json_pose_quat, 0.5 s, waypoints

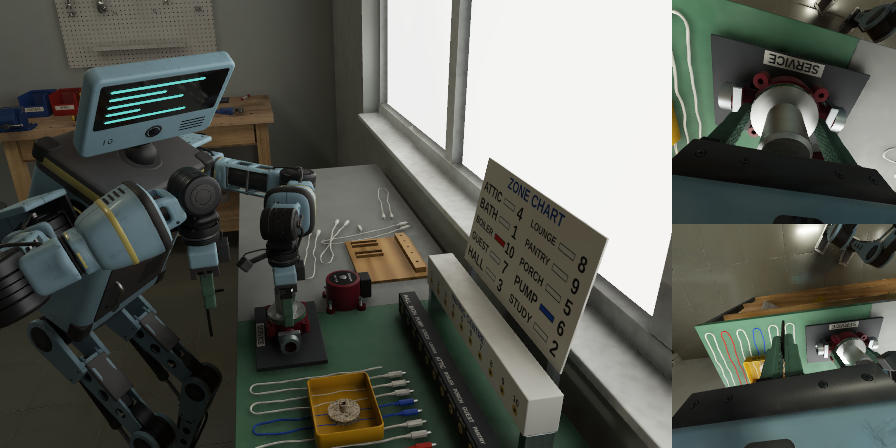R 468 -274 225, -1 0 -100, -57 82 0, 4. L 503 -47 73, 0 0 -100, -49 87 0, 87. Base. Camera 997 -986 737, -33 85 -40, 94 35 -4
{"right": {"position": [0.468, -0.274, 0.225], "rotation": [0.003, 0.301, -0.954, 0.000], "gripper": 0.004}, "left": {"position": [0.503, -0.047, 0.073], "rotation": [0.002, -0.252, 0.968, -0.002], "gripper": 0.087}, "base": [0.000, 0.000, 0.000]}

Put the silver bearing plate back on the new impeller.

{"right": {"position": [0.467, -0.273, 0.225], "rotation": [0.003, 0.303, -0.953, -0.003], "gripper": 0.000}, "left": {"position": [0.502, -0.047, 0.073], "rotation": [0.000, -0.246, 0.969, -0.004], "gripper": 0.110}}
